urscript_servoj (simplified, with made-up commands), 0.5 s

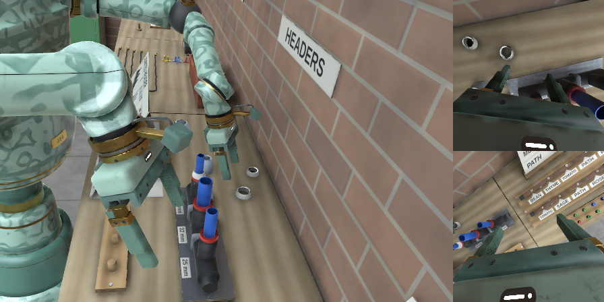R joints 124 62 -118 110 -120 79 27, 519 -327 304, 43 -1 -90, 0 -100 1, 110. L joints 90 24 -107 87 -131 73 47, 555 101 125, 32 -3 -95, -7 -100 1, 73. Torso joints 397. Base. Camera 630 -683 672, -10 84 -54, 97 19 12
right: servoj([2.1591, 1.0774, -2.0561, 1.9183, -2.0900, 1.3825, 0.4681])
right: rq_move(0)
left: servoj([1.5792, 0.4120, -1.8687, 1.5159, -2.2886, 1.2783, 0.8247])
left: rq_move(85)
set_torso([0.397])
set_base([0.000, 0.000, 0.0000])

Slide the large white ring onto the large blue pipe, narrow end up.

left: servoj([1.4032, 0.4948, -1.8617, 1.3437, -2.3697, 0.9677, 0.7336])
set_base([0.000, 0.000, -0.0001])
